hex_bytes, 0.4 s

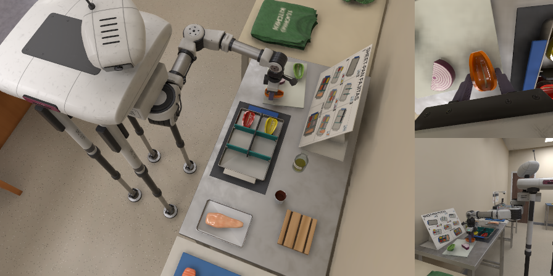R 196 1324 870, -1 100 0, -23 0 -97, 49. Base. Camera 1361, -7 90 44, 100 8 0

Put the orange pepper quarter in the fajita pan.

7489D55B5807800B6994F800800800
